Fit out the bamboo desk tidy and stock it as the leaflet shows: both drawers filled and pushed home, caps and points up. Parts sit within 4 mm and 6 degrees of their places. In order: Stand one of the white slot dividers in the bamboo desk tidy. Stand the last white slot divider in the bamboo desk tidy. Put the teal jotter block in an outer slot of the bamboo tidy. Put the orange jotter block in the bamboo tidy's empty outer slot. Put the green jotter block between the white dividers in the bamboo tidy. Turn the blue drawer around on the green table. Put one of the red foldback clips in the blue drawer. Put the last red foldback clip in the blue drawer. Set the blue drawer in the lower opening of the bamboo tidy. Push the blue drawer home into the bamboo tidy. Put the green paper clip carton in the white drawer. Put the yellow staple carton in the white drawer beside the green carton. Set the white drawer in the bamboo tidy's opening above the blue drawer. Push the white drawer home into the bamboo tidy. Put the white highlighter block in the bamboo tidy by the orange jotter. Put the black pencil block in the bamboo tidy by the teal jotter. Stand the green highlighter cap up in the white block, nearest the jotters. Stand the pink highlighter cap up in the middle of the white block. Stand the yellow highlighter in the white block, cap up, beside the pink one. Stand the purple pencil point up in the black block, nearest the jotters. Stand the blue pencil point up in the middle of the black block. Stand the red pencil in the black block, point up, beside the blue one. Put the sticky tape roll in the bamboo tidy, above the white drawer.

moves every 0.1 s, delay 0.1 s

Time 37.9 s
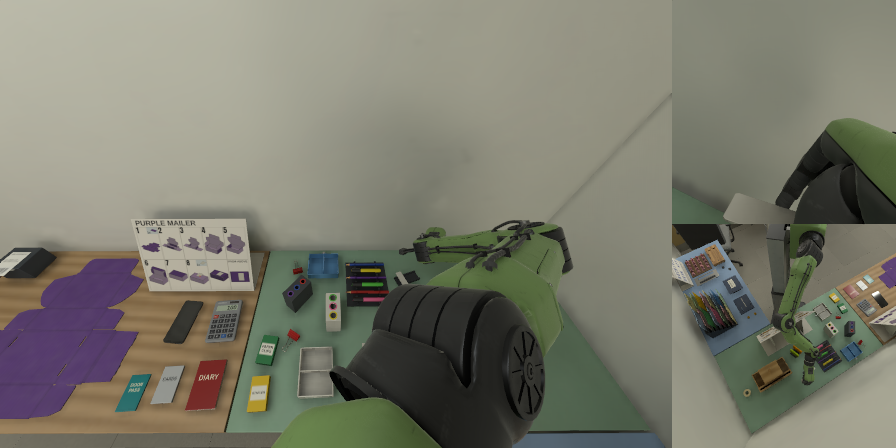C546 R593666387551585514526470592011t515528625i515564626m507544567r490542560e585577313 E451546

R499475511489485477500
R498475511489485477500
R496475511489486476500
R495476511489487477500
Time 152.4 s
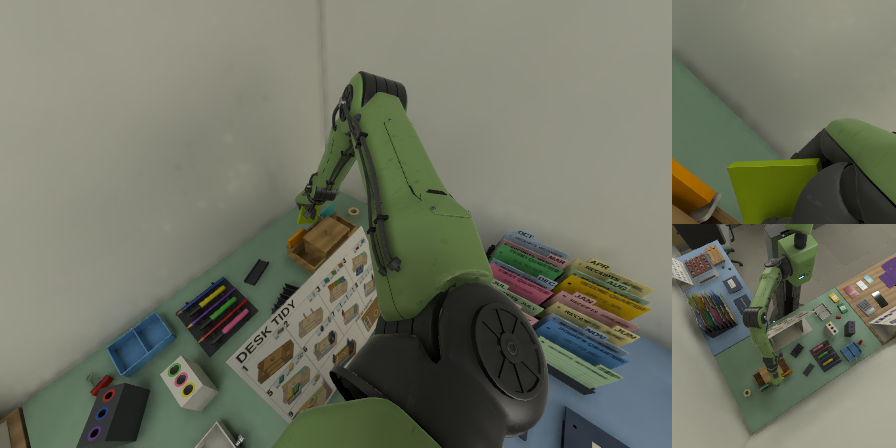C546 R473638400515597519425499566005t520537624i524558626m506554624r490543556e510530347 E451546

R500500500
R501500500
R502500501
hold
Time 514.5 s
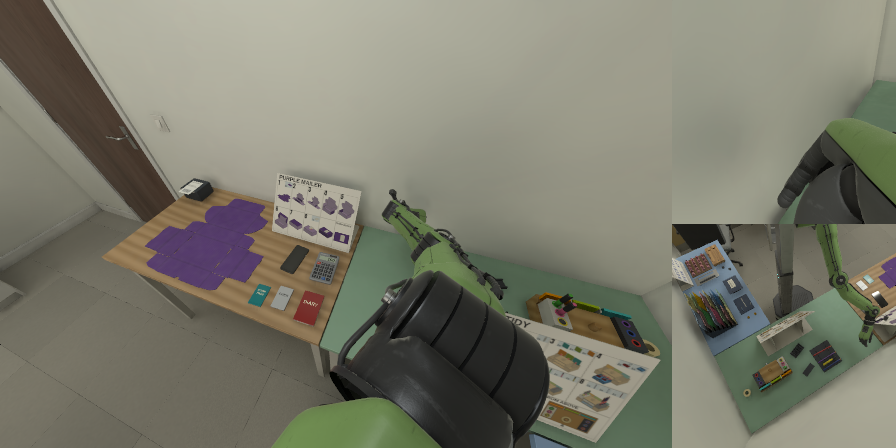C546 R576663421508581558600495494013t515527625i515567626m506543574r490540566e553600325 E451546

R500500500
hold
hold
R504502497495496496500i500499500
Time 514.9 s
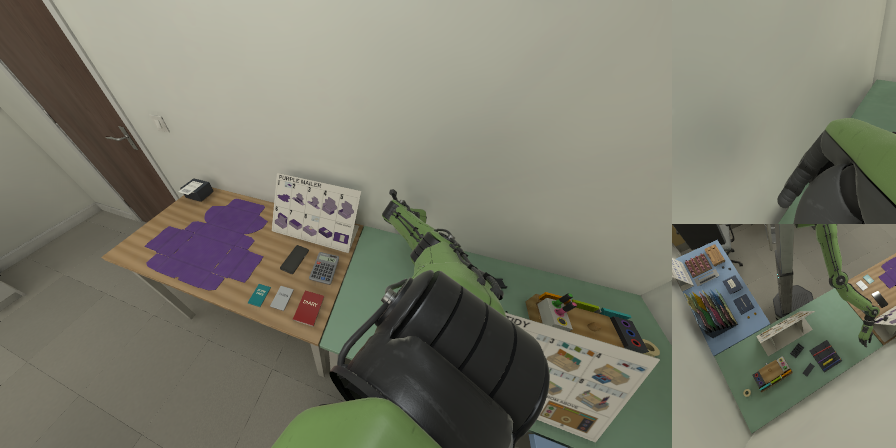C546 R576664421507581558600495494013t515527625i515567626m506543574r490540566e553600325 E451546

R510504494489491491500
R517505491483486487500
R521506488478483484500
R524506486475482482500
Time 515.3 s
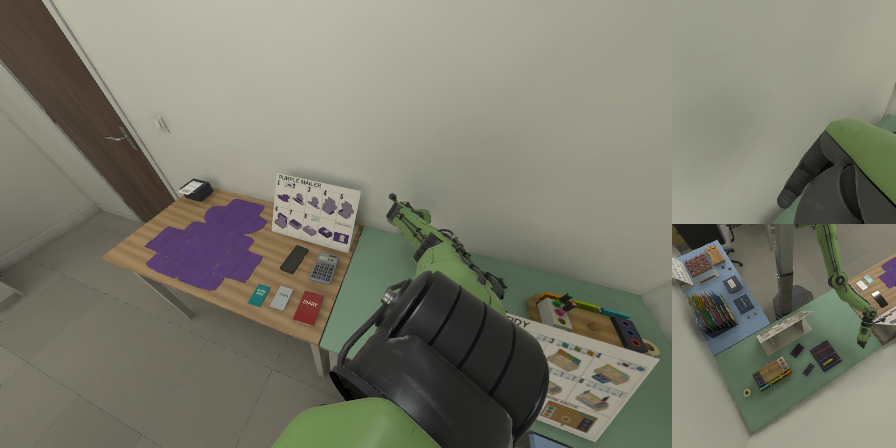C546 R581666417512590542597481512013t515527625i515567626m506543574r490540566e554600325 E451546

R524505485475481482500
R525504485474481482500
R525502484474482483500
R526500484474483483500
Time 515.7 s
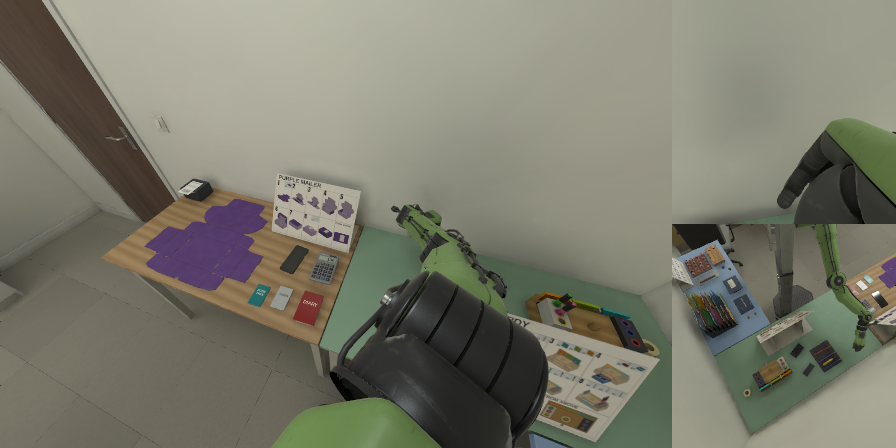C546 R593668409530595512581468549013t515527625i515567626m506543574r490540566e557599324 E451546

R527499483473483483500
R527497484473483483500
R527496484473483483500
R528494484472483484500
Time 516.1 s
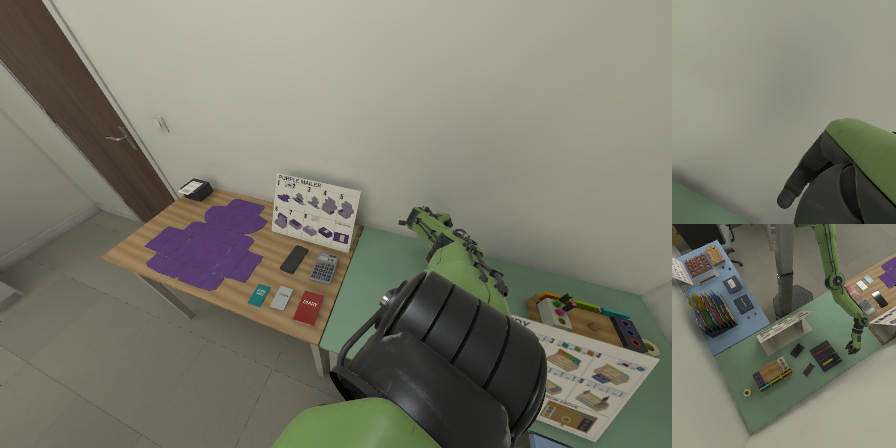C546 R604667402551585488560474576013t515527625i515567626m506543574r490540566e560597323 E451546

R527493485473484484500
R520494489479488488500
R513495493486493492500
R506497496493497496500
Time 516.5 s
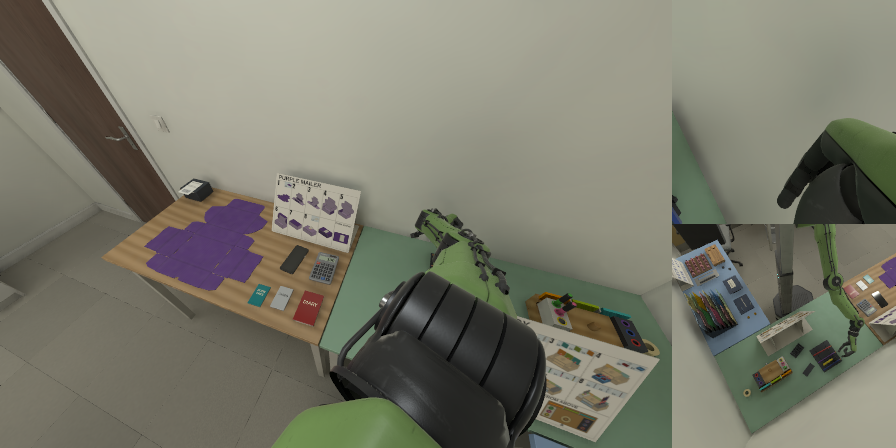C546 R616664396572564474537496593013t515527625i515567626m506543574r490540566e563596322 E451546

hold
hold
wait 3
R500503500e500504500
R500510500e500510500
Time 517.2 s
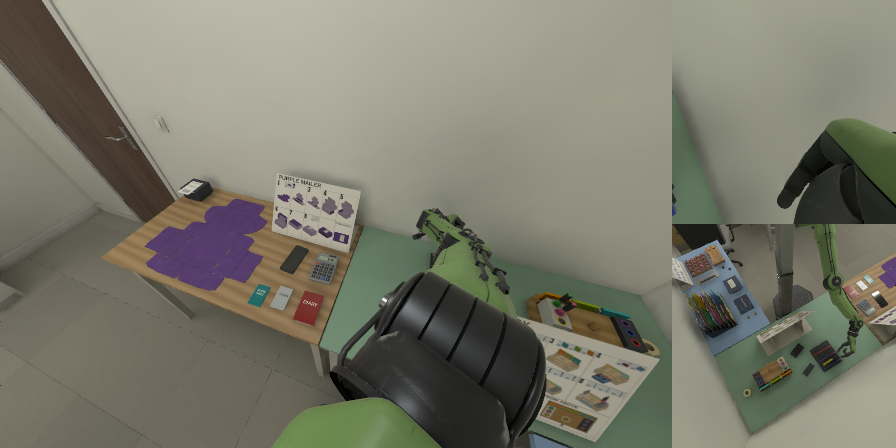C546 R618663395575559472535501594013t515527625i515567626m506543574r490540566e563596322 E451546

R500517500e500517500
R500522501e500521500
R500527501e499523500
R500527501e499523500
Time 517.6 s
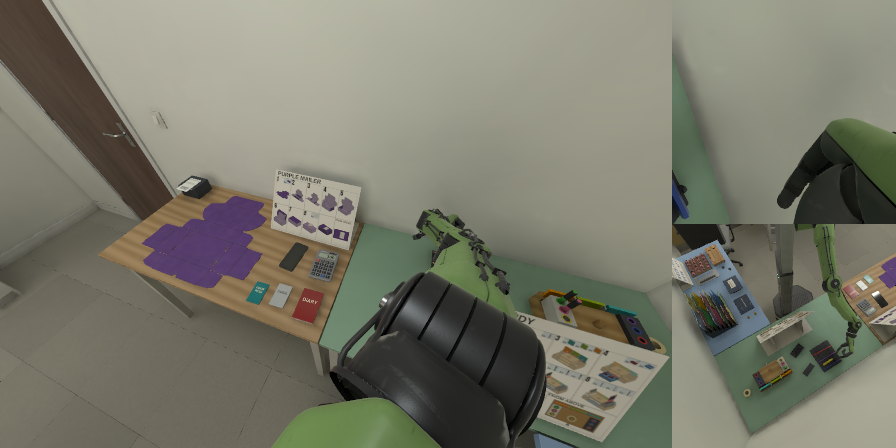C546 R618663395575560472535501594013t515527625i515567626m506543574r490540566e563596322 E451546

R499525501e499523500
R499522501e500522500
R500523501e501522499
R501523501e500521500
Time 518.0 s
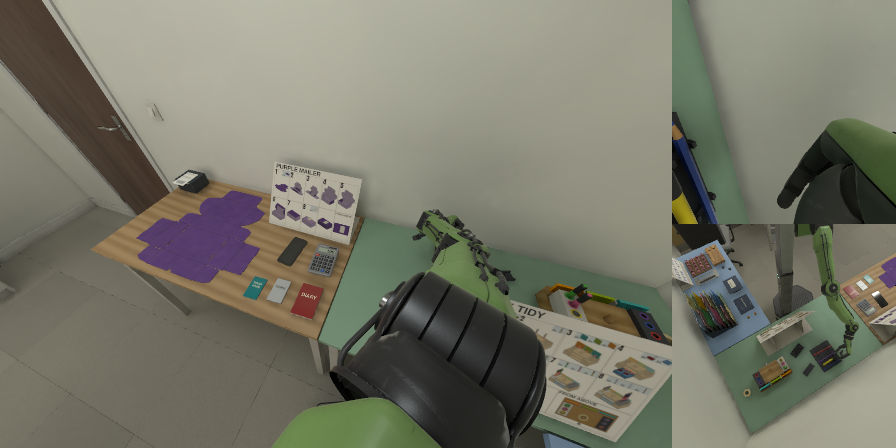C546 R618665394575560472534501594013t515527625i515567626m506543574r490540566e563596322 E451546

R500523501e500522500
R499523501e500522500
R500523501e500522500
R500520501e501521500
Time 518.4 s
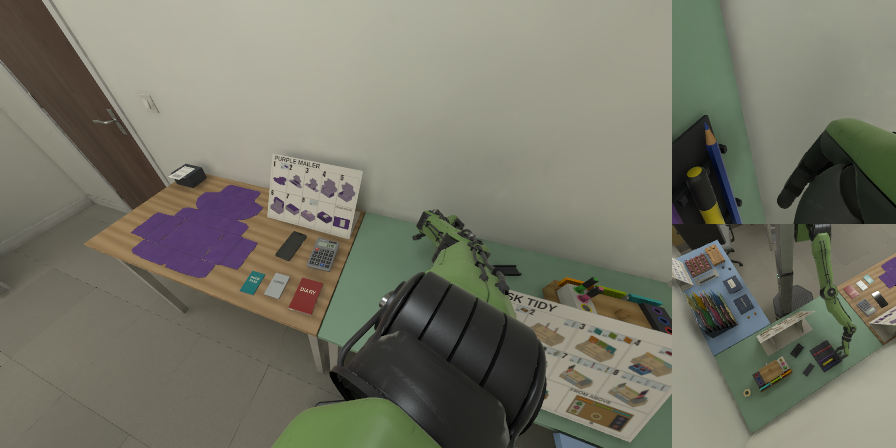C546 R618665395575560472534501594013t515527625i515567626m506543574r490540566e563598322 E451546

R500514501e502517500
R500507501
R500501500
hold
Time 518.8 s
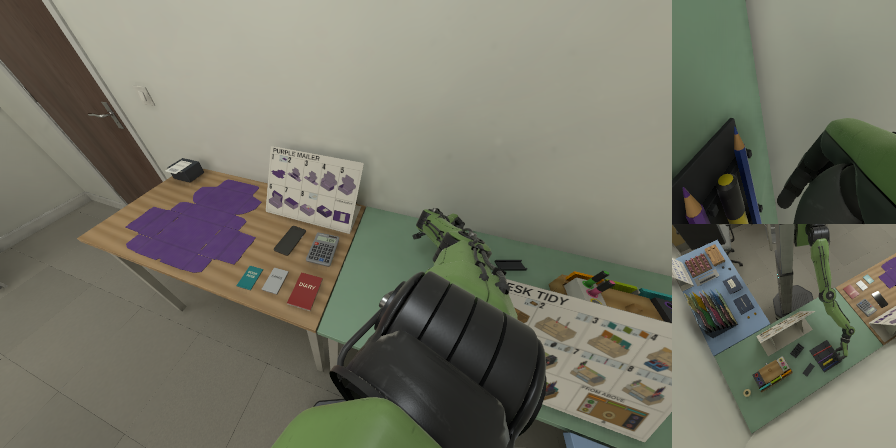C546 R618663395575560472535501594013t515527625i515567626m506543574r490540566e563596322 E451546

hold
hold
hold
R500504500e501504499
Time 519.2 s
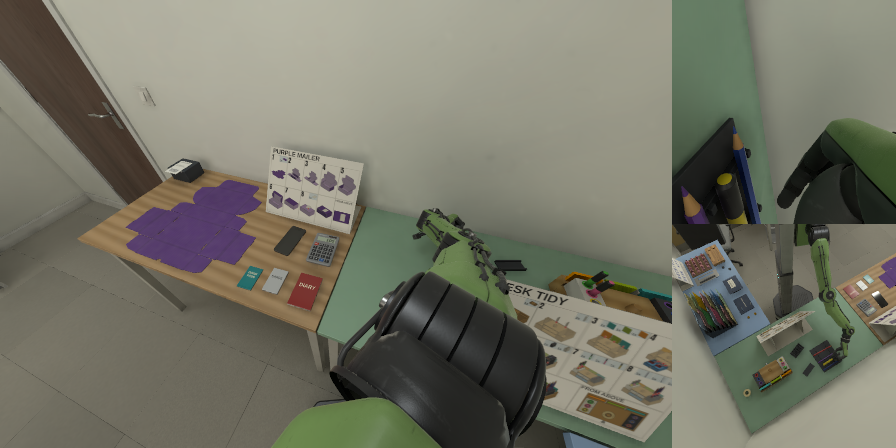C546 R618663395575560472535501594013t515527625i515567626m506543574r490540566e563596322 E451546

R500511499e501511499
R500518500e500518499
R500522501e500521500
R500520501e500520500
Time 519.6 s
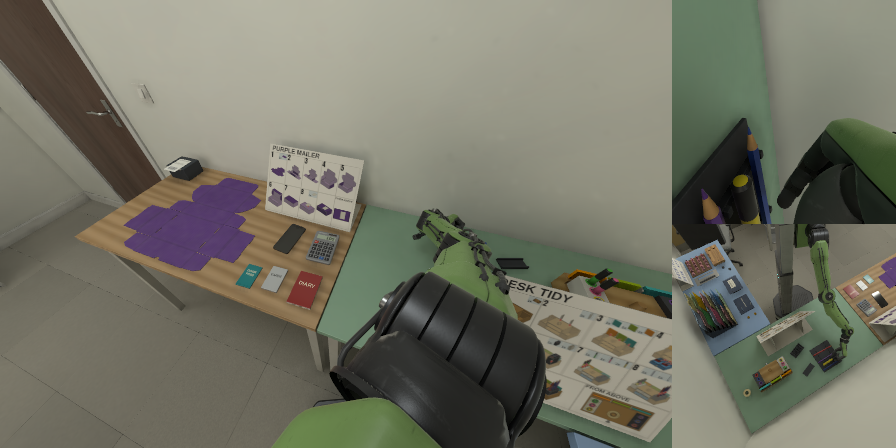C546 R618663395575560472535500594013t515527625i515567626m506543574r490540566e563596322 E451546

R500513500e501514500
hold
R499502499
hold
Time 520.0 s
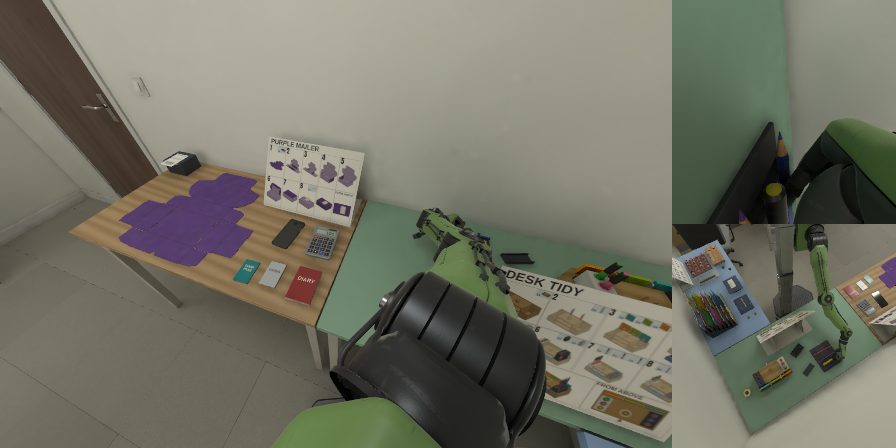C546 R618662395575559472535500594012t515527625i515566626m506543574r490540566e564596323 E451546

Ri500499499
hold
Rt500507500i501494500
Ri500497500
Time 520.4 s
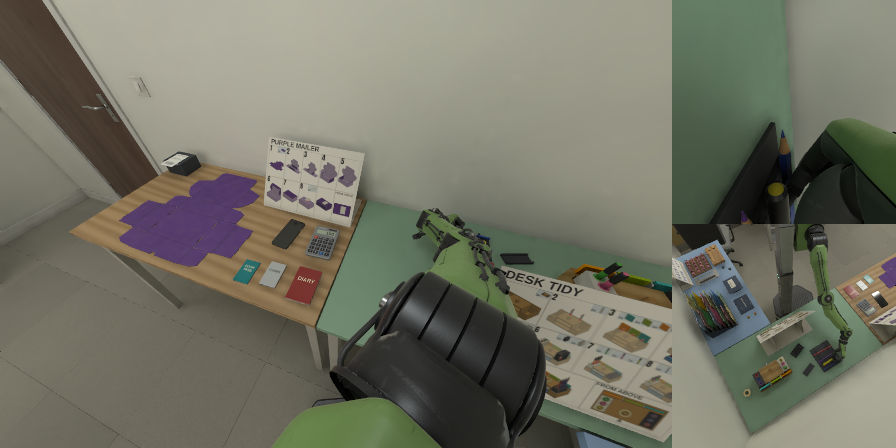C546 R618663395575560472535500594012t515527625i515565625m506543574r490540566e563596322 E451546

Rt500507499i500496500
Rt500507499i501495500
Rt500504498i501496499
Rt500506498i501493498m500500497r500501498
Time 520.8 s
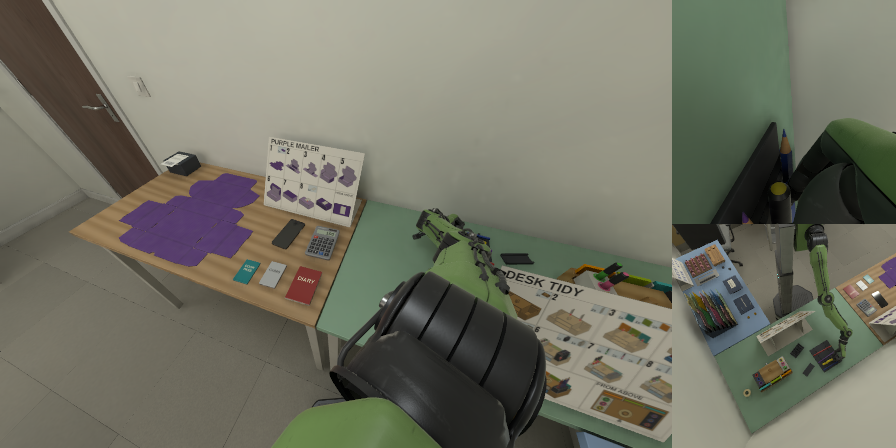C546 R618663395575560472535501594003t515534625i516562626m506543574r490540566e563596322 E451546

Rr500500497
Rt501508498i501493498m500500497
Ri501493498m500500497r500500497
Rm500500497r500500497
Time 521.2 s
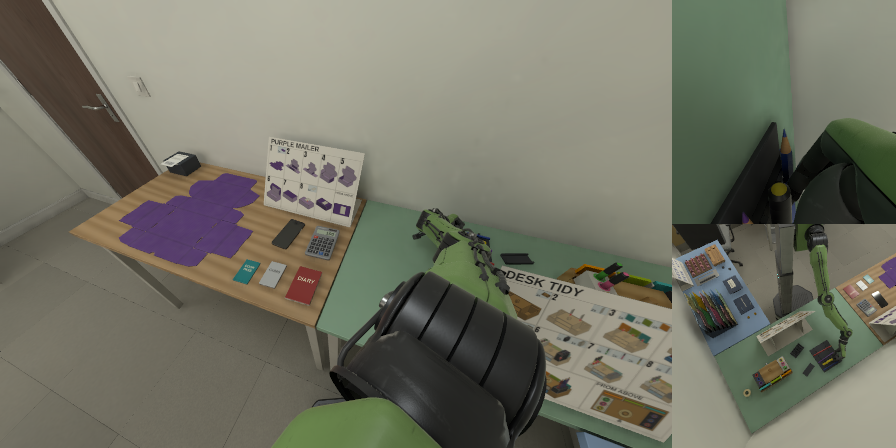C546 R618663395575560472535501594003t515534624i516561625m506543571r490540563e563596322 E451546

Rt501508498i501492498m500500497
Rm500500497r500501497
Rm500500497
Rm500500497r500501498
Rt501509498m500501498r500501498
Rm500501498
Ri501491498r500501499
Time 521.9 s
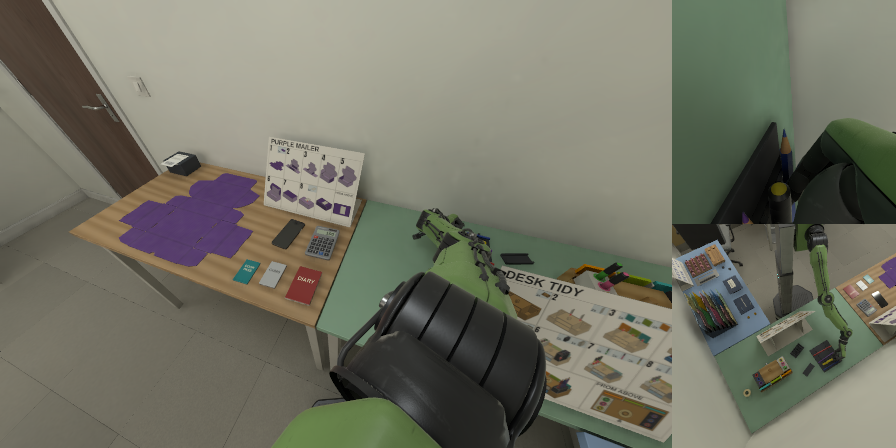C546 R618663395575560472535501594003t515534624i516561626m507544566r490541558e563596322 E451546

Ri501491497
Ri501490497m500500499r500501499
R499498500
R499493500e501494500
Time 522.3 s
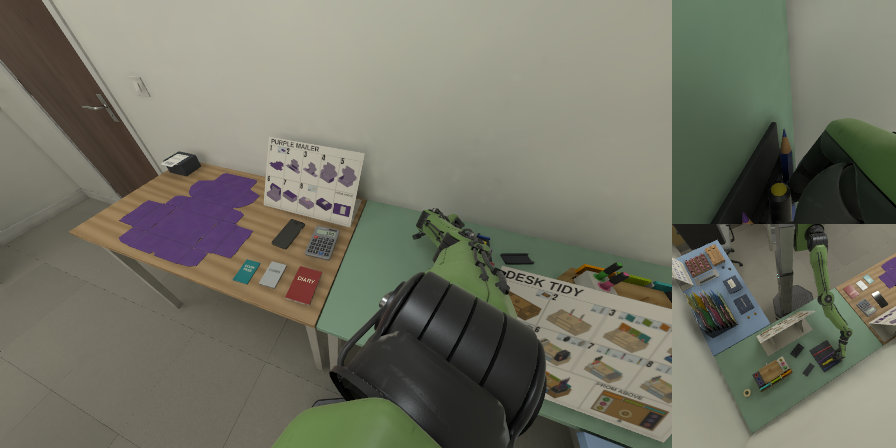C546 R618663395575560472535501594003t515534625i515561626m507545564r490543556e563596322 E451546

R500487500e500487500
R500482500e500482500
R500478499e501480499
R500474499e502477499
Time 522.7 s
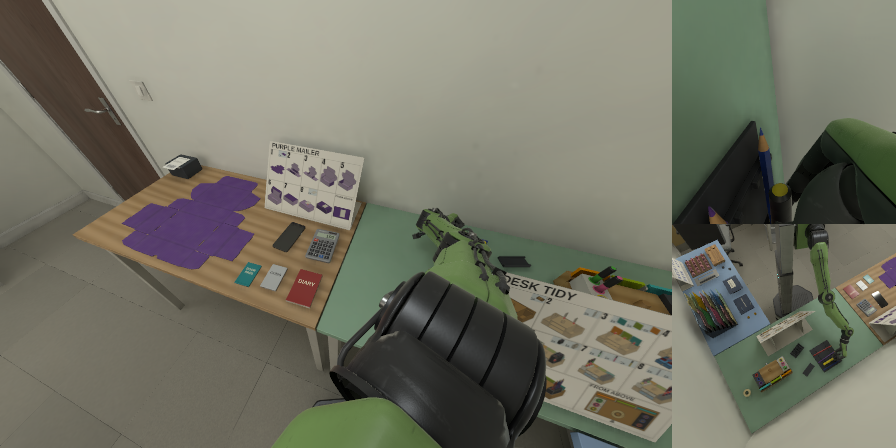C546 R618663395575559472535501594003t515534625i515561626m507545563r490543556e563597322 E451546

R500473499e502477499
R499475499e501478500
R500477499e501478500
R500477499e501478500
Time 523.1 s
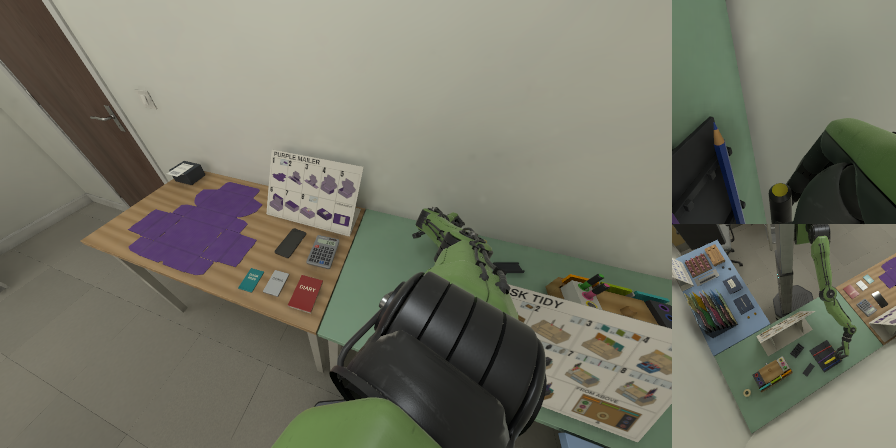C546 R618662395576559472535500594003t515534625i515561626m507545563r490543556e564597322 E451546

R500477499e501478500
R499477499e501478499
R500476499e501478499
R500476499e501478499
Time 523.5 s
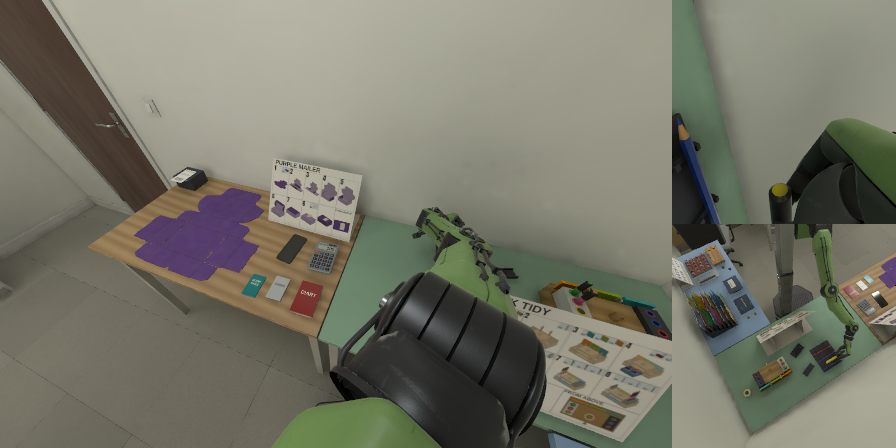C546 R618662395576559472535500594003t515534625i515561626m507545563r490543556e564597322 E451546

R500476499e501478499
R500478498e501478499
R500477498e501478499
R500476499e501478500
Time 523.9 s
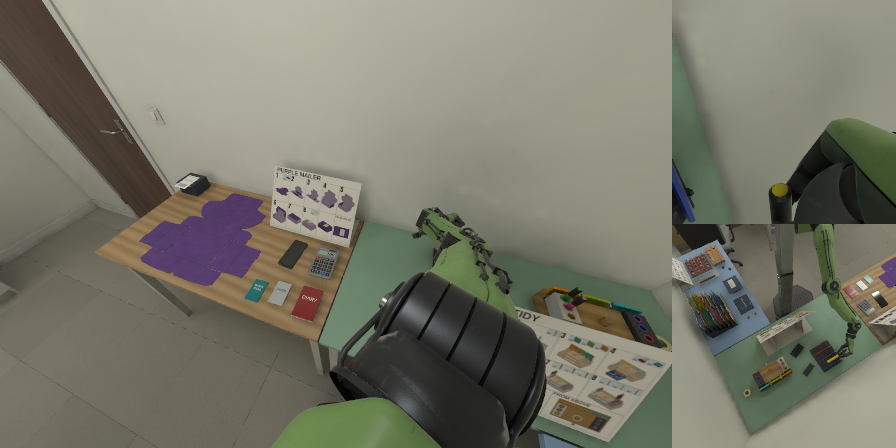C546 R618662395576559472535500594003t515534625i515561626m507545563r490543556e564597322 E451546

R499476499e501478500
R499477499e500478500
R500480499e499479500
R500486499e499483500
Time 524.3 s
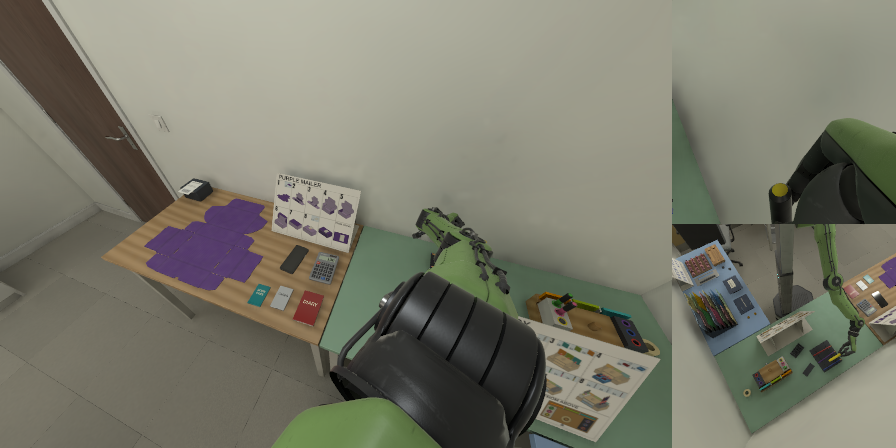C546 R618662395576559472535500594003t515534625i515561626m507545563r490543556e564597322 E451546

R500492499e500490499
hold
hold
R495502502505503503500
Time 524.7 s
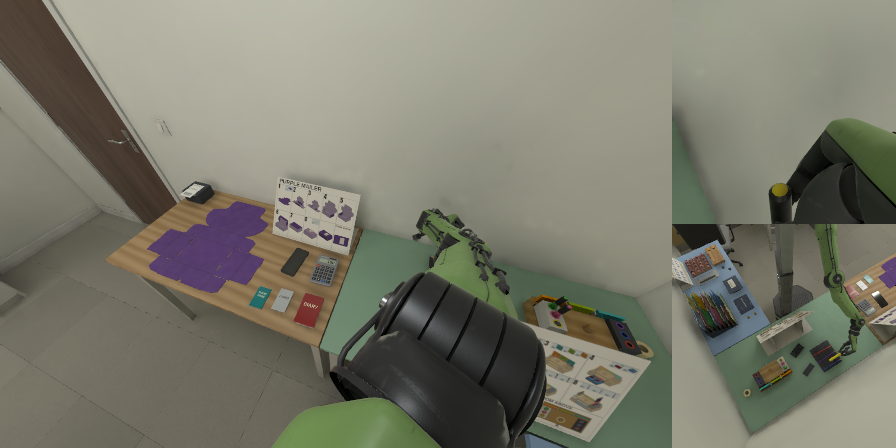C546 R618663395575560472535500594003t515534625i515561626m507545563r490543556e563596322 E451546

R490503504511507506500
R484504505516511509500
R480505507521514511500
R478506507523516512500
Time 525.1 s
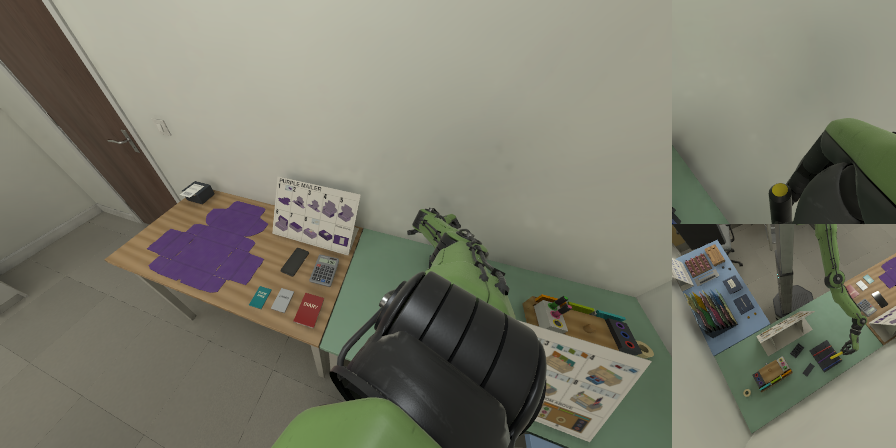C546 R612666397565572475547487587003t515534625i515561626m507545563r490543556e562596323 E451546

R478505508523517512500
R478504508522517512500
R479503508522517512500
R479502509523517512500
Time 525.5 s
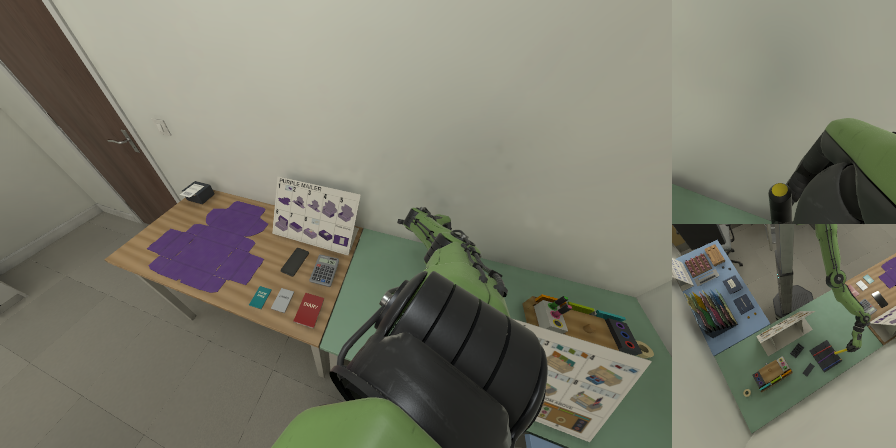C546 R602669401546588489571471565003t515534625i515561626m507545563r490543556e559598323 E451546

R480500509523517511500
R480499508522517511500
R480499508522518511500
R481498508522518511500
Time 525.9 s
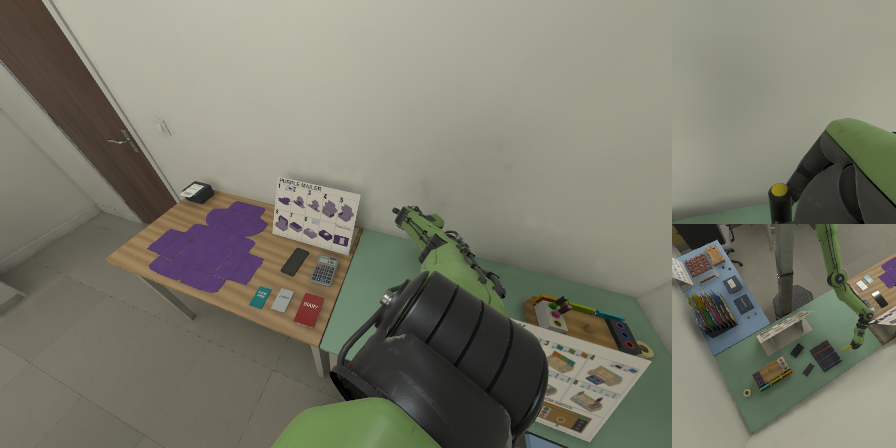C546 R592669405530595512589468533003t515534625i515561626m507545563r490543556e557599324 E451546

R481497508521518511500
R482496507521519511500
R482496507522519511500
R483496506522519511500
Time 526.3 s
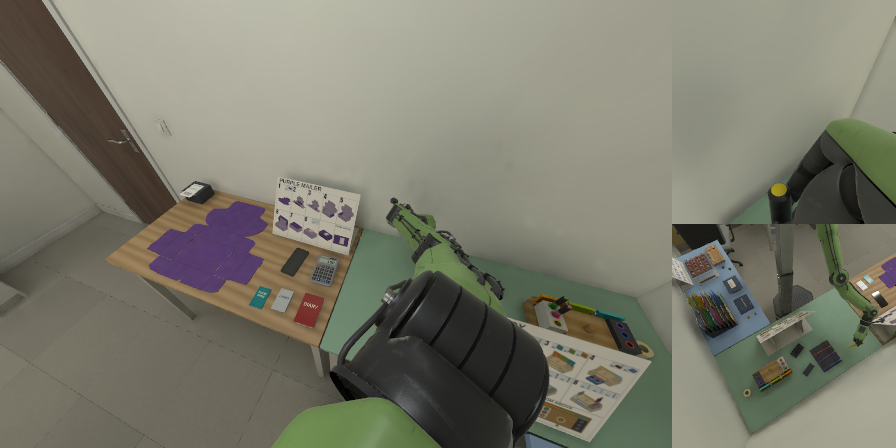C546 R584668410521591536598479497003t515534625i515561626m507545563r490543556e553600325 E451546

R484495505520518510500
R488495504515514508500
R492496502510510505500
R496498501505505503500
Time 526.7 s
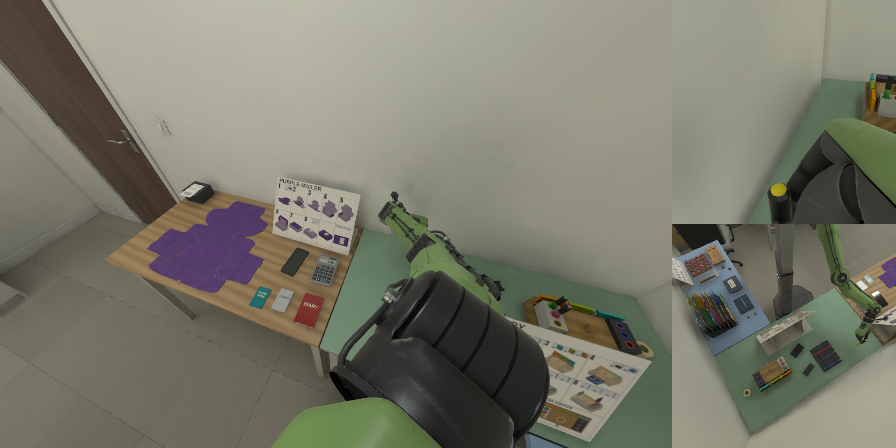C546 R578666413520582554595497470003t515534625i515561626m507545563r490543556e550601326 E451546

hold
hold
hold
B500500494
B500500483
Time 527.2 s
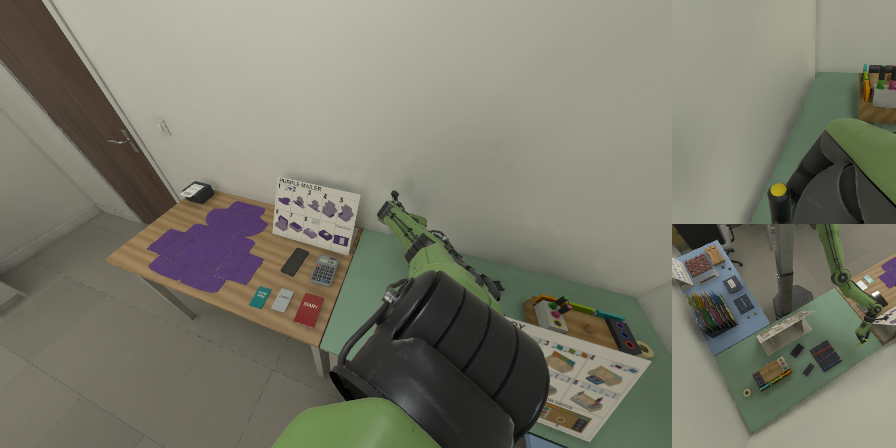C546 R577665413520580556594499467003t515534625i515561626m507545563r490543556e550601326 E451546

B500500469
R502500499 B500500458
R503500499 B500500448
B500500439
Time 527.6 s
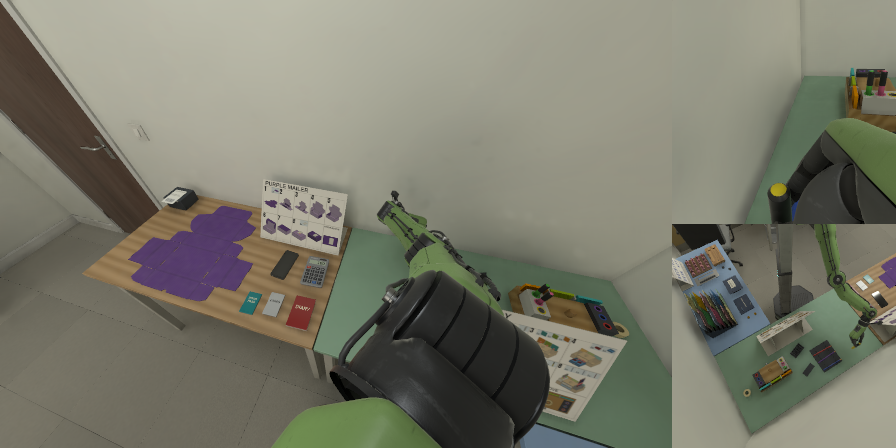C546 R578665413520580556594499467003t515534625i515561626m507545563r490543556e550601326 E451546

B500500432
R501499499501500500500 B500500428
B500500425
B500500425
